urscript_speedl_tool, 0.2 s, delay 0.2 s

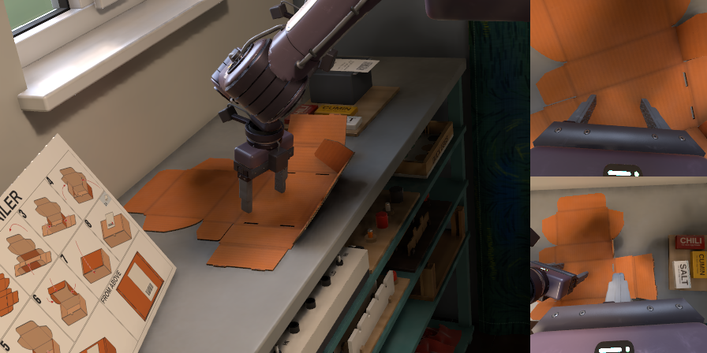R -20 613 1601, -38 91 15, 36 0 93, 0. L -106 750 1467, -15 98 14, 70 0 72, 80. Base. Camera 774, -6 44 90, 99 14 0

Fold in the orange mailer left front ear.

speedl(in_tool([0.000, -0.145, 0.124, 0.22, -0.45, -0.70]), a=5) # right
rq_move(171) # right
speedl(in_tool([-0.186, -0.131, -0.083, -0.25, 0.01, 1.24]), a=5) # left
rq_move(206) # left
set_base([0.000, 0.000, 0.00])
